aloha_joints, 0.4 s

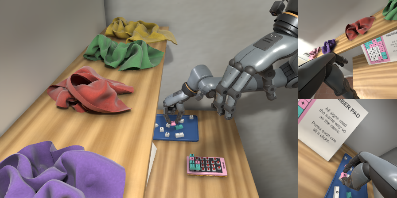R joints -18 29 9 108 13 -59 29, 437 -502 98, 0 -1 -100, 87 -49 0, 3, tips 17 32 123, 25 60 125, 6 44 73, -13 40 64. L joints 89 52 -59 109 -112 93 -107, 500 0 453, 0 0 -100, -100 0 0, 96, tips 17 13 122, 29 -106 123, 6 -107 125, -18 -107 121. Torso joints 787. Camera 825 399 715, -27 -84 -47, -95 32 -3
[1.553, 0.911, -1.026, 1.896, -1.953, 1.615, -1.875, 1.00, 0.017, 0.013, 0.122, 0.029, -0.106, 0.123, 0.006, -0.107, 0.125, -0.018, -0.107, 0.121, -0.318, 0.504, 0.153, 1.882, 0.227, -1.035, 0.515, 0.04, 0.017, 0.032, 0.123, 0.025, 0.060, 0.125, 0.006, 0.044, 0.073, -0.013, 0.040, 0.064, 0.787]

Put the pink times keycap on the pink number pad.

[1.553, 0.911, -1.027, 1.895, -1.955, 1.615, -1.874, 1.00, 0.017, 0.013, 0.122, 0.029, -0.106, 0.123, 0.006, -0.107, 0.125, -0.018, -0.107, 0.121, -0.412, 0.761, 0.077, 1.951, 0.758, -0.865, -0.022, 0.01, 0.017, 0.033, 0.124, 0.025, 0.059, 0.125, 0.006, 0.044, 0.073, -0.013, 0.040, 0.064, 0.787]
